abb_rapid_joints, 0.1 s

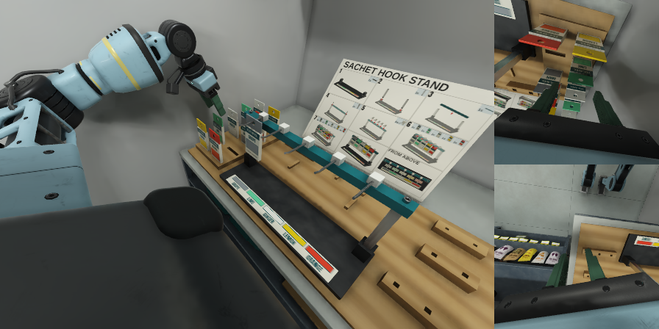R joints 119 38 -61 120 -73 115 -114, 392 -163 1069, 0 0 -100, -34 94 0, 32. L joints 101 92 -56 96 91 -84 4, 461 588 1024, 38 -1 -93, 1 100 0, 66. Torso joints 389. Base. Head 51 41. Camera 173 66 1299, 47 58 -66, 78 -63 0
T_ROB_R: MoveAbsJ [119.4,38.0,-60.9,120.3,-73.3,114.7,-113.8], vmax, fine, tool0;
T_ROB_R: g_MoveTo 32.4;
T_ROB_L: MoveAbsJ [100.6,91.8,-56.2,96.5,90.8,-83.7,4.4], vmax, fine, tool0;
T_ROB_L: g_MoveTo 65.7;
Set_torso [388.8];
Set_base [0.0,0.0,0.0];
Set_head [51.3,41.5];

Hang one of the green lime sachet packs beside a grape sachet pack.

T_ROB_R: MoveAbsJ [119.4,38.1,-60.9,120.3,-73.3,114.8,-113.9], vmax, fine, tool0;
T_ROB_L: MoveAbsJ [98.6,93.0,-57.7,96.4,91.1,-80.1,3.5], vmax, fine, tool0;
Set_base [0.0,-0.2,0.0];
Set_head [51.2,41.5];
